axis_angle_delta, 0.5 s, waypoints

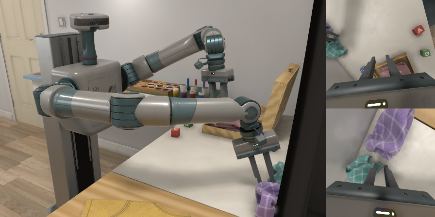R 852 -65 20, 30 14 -94, -85 -40 -34, 27. L 610 141 159, 14 0 -99, -93 34 -14, 40. Base. Camera 980 -897 549, -49 80 -33, 85 52 -1

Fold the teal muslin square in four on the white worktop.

right position: 0.1 0.0 -0.5; gripper: 1.7
left position: 0.0 0.0 0.0
